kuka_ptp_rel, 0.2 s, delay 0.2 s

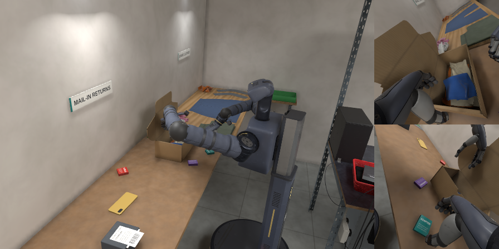R joints 84 59 -86 136 68 -59 32, 402 -113 885, 0 0 -100, 65 76 0, 67, tips 15 6 125, 21 89 126, 4 88 125, -13 90 121, -28 91 108. L joints 117 41 -112 97 107 -44 4, 584 104 996, 4 -5 -100, -67 74 -7, 74, tips 15 -2 124, 21 -92 125, 3 -92 125, -13 -93 122, -28 -94 108. Torso joints 594. Base. Camera -299 1369 1742, 47 -78 -41, -85 -52 3

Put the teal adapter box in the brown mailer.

R: PTP_REL {A1 -0.82, A2 0.11, A3 -0.53, A4 0.24, A5 -1.41, A6 0.49, A7 0.40}
R: GRIP(68.2)
R: SET_middle({middle_x 1.0, middle_y -0.6, middle_z -0.3})
L: PTP_REL {A1 3.58, A2 5.77, A3 -2.86, A4 2.97, A5 -2.72, A6 -2.04, A7 3.54}
L: GRIP(90.1)
L: SET_thumb({thumb_x -0.1, thumb_y 3.2, thumb_z 0.0})
L: SET_index({index_x 0.0, index_y -3.2, index_z 0.0})
L: SET_middle({middle_x 0.2, middle_y -3.1, middle_z 0.0})
L: SET_ring({ring_x 0.0, ring_y -3.2, ring_z 0.1})
L: SET_little({little_x 0.1, little_y -2.6, little_z -1.4})
